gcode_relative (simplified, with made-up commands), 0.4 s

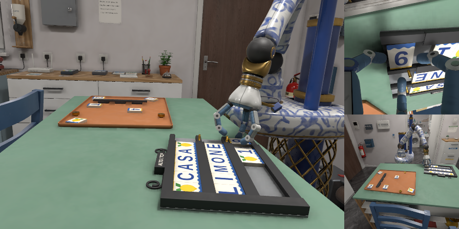R 328 396 22, 25 14 -96, 60 76 27, 55, tips 0 -38 139, 32 19 140, -26 15 133. Base. Camera 593 1081 259, -12 -96 -24, -99 12 4

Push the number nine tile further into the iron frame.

G91 G1 X4.2 Y30.7 Z2.5 A1.6 B1.1 C-0.3 S61.8
M100 (middle) -2.2 1.2 2.0
